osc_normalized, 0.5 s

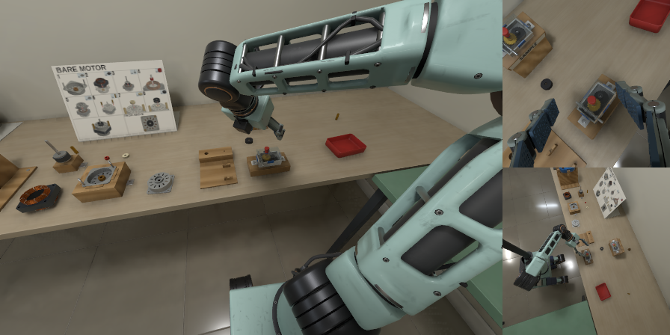R 458 28 186, 53 -37 -76, -58 -82 -1, 87. Base. Camera 0 125 502, 69 -9 -72, -12 -99 0

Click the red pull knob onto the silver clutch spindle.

[-0.018, 0.012, 0.033, 0.002, -0.001, -0.003, -0.99, 0.000, 0.000, 0.000]
